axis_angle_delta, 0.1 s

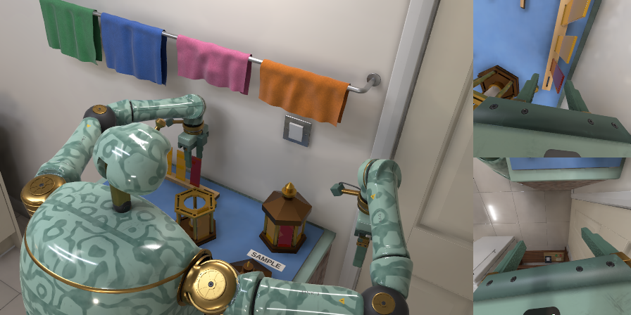R 410 -434 274, 0 -1 -100, 98 20 0, 110. L 608 199 140, 0 0 -100, 100 0 0, 52. Base. Camera -446 -561 1119, 70 39 -60, 52 -86 4

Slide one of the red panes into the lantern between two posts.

right position: 0.0 0.0 0.0
left position: 0.0 0.0 0.0; gripper: 1.2
base: 0.0 0.0 0.0
